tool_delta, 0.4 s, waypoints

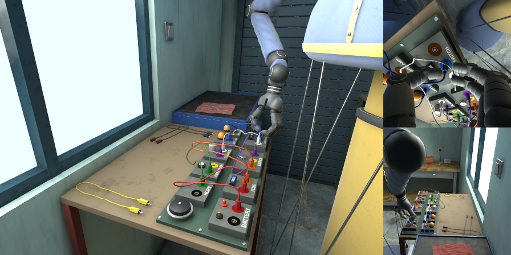R 315 384 941, -21 97 -15, 56 0 -83, 18, tips 0 -21 159, 15 19 160, -15 19 160. Base. Camera 453, 0 36 93, 100 -1 0

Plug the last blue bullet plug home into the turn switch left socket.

R497501495494517501500t500500500i500501500m500501500 B500500500
